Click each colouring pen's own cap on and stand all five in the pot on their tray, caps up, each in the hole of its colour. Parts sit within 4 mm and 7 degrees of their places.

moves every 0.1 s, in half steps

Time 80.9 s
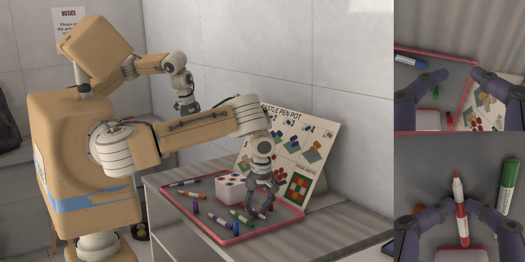C516 R537652552494599514407500463008t500488646i500513646e523561495 L494619648519598510569480570025t500521646i500480646e431547657

R496444498
R497420501502506505500t500505498i500493498
R494414504505514513500t500504498i500494498
R490422511511528528500t500501502i500502503
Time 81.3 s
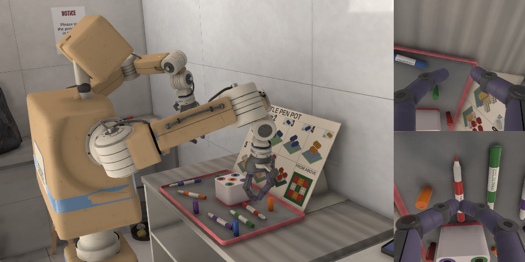C516 R537638553491598516406497467000t500493644i500506644e522554493 L494619648519598510569480570025t500521646i500480646e431547657

R488438516516540539500i500501503
R487450518518546545500i500500502
R484456519516548545500t500503500i500496501
R488472510510530529500t500503498i500496498
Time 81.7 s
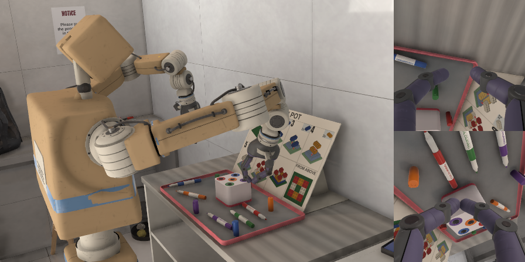C516 R534626558470589534405469497000t500493647i500508647e524556488 L494619648519598510569480570025t500521646i500480646e431547657

Rt500507497i500491496
Rt500505498i500494497
R496498498
R500504496494494490500t500502499i500498499
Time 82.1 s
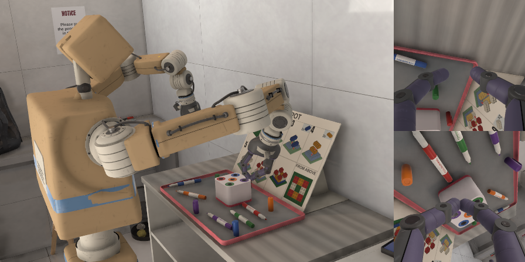C516 R533625558467587537406465500000t500494646i500507646e524556486 L494619648519598510569480570025t500521646i500480646e431547657

R503514490486486478500t500493500i500506500
R504524487477478469500t500486500i500512500
R506528483472472462500t500486500i500513500
R506534483467470462500
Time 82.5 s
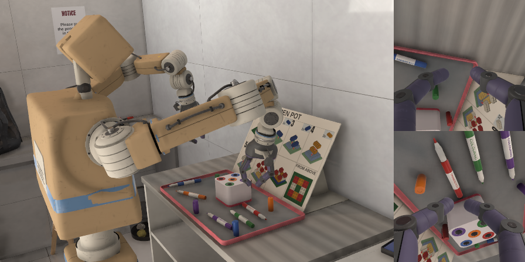C516 R535630555483597519402485489016t500483646i500516646e521552494 L494619648519598510569480570025t500521646i500480646e431547657

R506538483467470464500
R504538487476478472500i500502500e475496559
R502536492488490488500e486502533
R501526494e496512518
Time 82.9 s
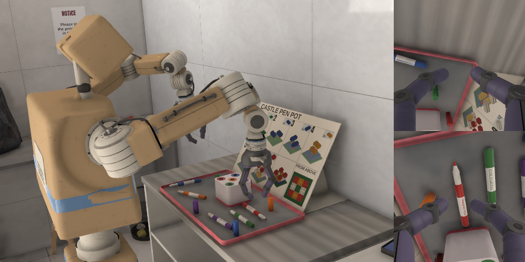C516 R537639553500600500403500475025t500479646i500521646e517551504 L494619648519598509569480570025t500521646i500480646e431547657

hold
R497500496501500498500
hold
hold
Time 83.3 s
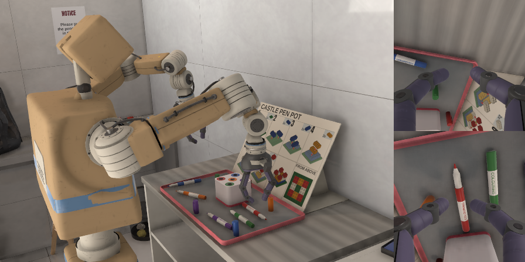C516 R537641552500600500403500475025t500479646i500521646e517552504 L494619648519598510569480570025t500521646i500480646e431547657

R498516499
R498536499
R499548497
R499546497
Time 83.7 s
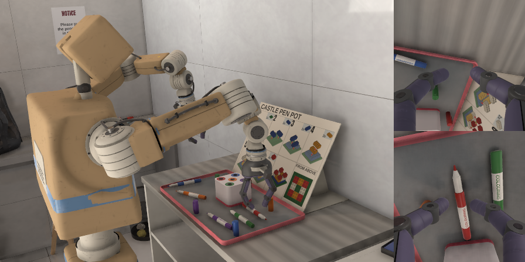C516 R537647553500600500403500475025t500479646i500521646e518556505 L494619648519598509569480570025t500521646i500480646e431547657

R497536496
R497520496
R499506497
hold
